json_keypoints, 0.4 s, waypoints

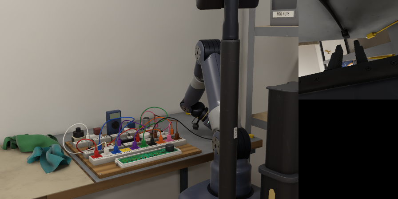R 307 -270 41, -65 -50 -58, 61 -79 0, 28. Base. Camera -724 911 547, 79 -57 -22, -59 -81 -3
{"arm": {"points": [384.7, -209.9, 110.1, 292.5, -251.2, 41.1, 321.7, -289.0, 41.2]}, "base": [0.0, 0.0, 0.000]}

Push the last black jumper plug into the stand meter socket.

{"arm": {"points": [385.5, -210.5, 86.3, 294.5, -253.8, 17.2, 322.3, -289.0, 17.4]}}
